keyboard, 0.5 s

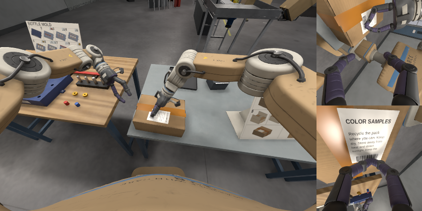R -29 470 311, -46 88 -16, -18 -26 -95, 0, tips 0 -1 143, 0 8 147. L -154 372 339, 61 56 -57, 56 -81 -19, 66, tips 0 42 147, 0 -41 147. Base. Head 0 52. Camera 590, 0 79 61, 100 0 0

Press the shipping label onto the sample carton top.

R> d20 r37 thumb 0 -16 9 index 0 18 15
